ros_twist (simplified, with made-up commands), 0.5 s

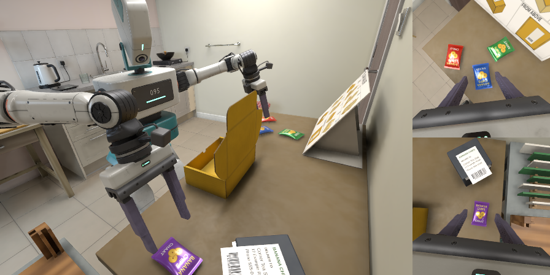R 593 -348 105, 31 1 -95, 2 -100 0, 83. L 465 354 107, 16 26 -95, 85 -53 0, 83. Camera 849 -502 451, -59 67 -45, 78 63 -7

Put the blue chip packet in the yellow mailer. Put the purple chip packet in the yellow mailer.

right_twist: {linear: {x: 0.002, y: 0.002, z: -0.102}, angular: {x: 0.00, y: 0.00, z: -0.02}}
right_gripper: {position: 0.083}
left_twist: {linear: {x: -0.001, y: -0.004, z: -0.100}, angular: {x: 0.00, y: 0.00, z: 0.00}}
left_gripper: {position: 0.087}
